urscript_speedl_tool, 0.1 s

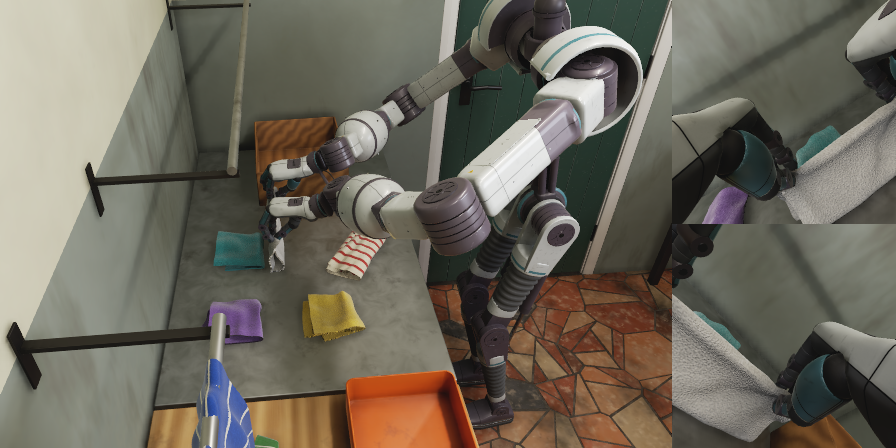R -199 991 1471, -41 86 30, -91 -39 -12, 1, tips 21 43 154, 29 65 155, 6 65 155. L -178 990 1266, -38 92 10, 92 39 -3, 0, tips 22 -46 153, 33 -63 155, 6 -62 153. Base. Camera 1913, 0 60 80, 100 1 0

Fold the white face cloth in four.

speedl(in_tool([-0.001, -0.079, 0.020, -0.15, -0.06, 0.04]), a=5) # right
rq_move(255) # right
set_thumb([0.000, 0.000, 0.000]) # right
set_index([0.000, 0.000, 0.000]) # right
set_middle([0.000, 0.000, 0.000]) # right
speedl(in_tool([0.017, 0.066, 0.032, 0.18, 0.04, -0.01]), a=5) # left
rq_move(255) # left
set_thumb([0.000, 0.000, 0.000]) # left
set_index([0.000, 0.000, 0.000]) # left
set_middle([0.000, 0.000, 0.000]) # left
set_base([0.000, 0.000, 0.00])
